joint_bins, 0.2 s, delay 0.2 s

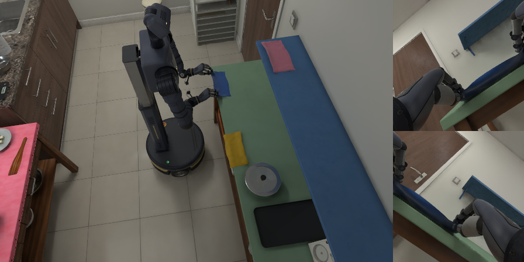R joints 11 11 -89 72 -96 -82 119, 385 40 811, 90 11 -41, 40 10 91, 0, tips 15 39 125, 20 53 126, 4 54 127, -13 47 122, -27 49 109. L joints 3 48 -77 84 -105 -80 145, 386 242 811, 90 -13 -41, -40 10 -91, 0, tips 15 -38 126, 21 -53 126, 4 -53 126, -13 -47 122, -28 -49 109. Torso joints 783. Base. Camera 143 -1172 2378, 3 51 -86, 99 -15 -6

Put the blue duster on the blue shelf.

130 132 128 140 131 130 120 0 128 128 128 128 128 128 128 128 128 128 128 128 128 128 128 129 133 130 139 131 131 123 0 128 128 128 128 128 128 128 128 128 128 128 128 128 128 128 128 128 128 128
